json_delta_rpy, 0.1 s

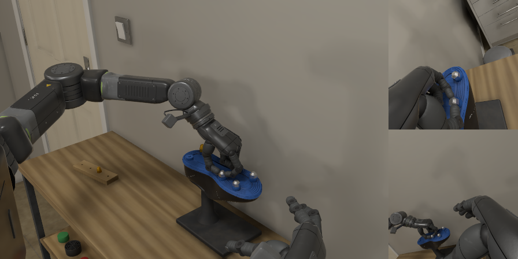R 462 -99 356, -21 95 -22, 93 27 25, 96, tips 15 -12 123, 21 106 124, 4 106 125, -13 107 122, -28 104 102. L 517 296 205, 0 1 -100, -71 70 1, 4, tips 18 -33 106, 18 -60 107, 6 -45 63, -10 -42 56, -22 -42 51. Base. Camera 246 -622 785, 20 88 -43, 97 -24 -6

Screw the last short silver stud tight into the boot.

{"left": {"position": {"x": 0.4, "y": -0.2, "z": 0.1}, "rotation": {"roll": 0.0, "pitch": 0.2, "yaw": -11.0}, "grip": 0.00, "thumb": {"thumb_x": 0.0, "thumb_y": 0.9, "thumb_z": 0.0}}}
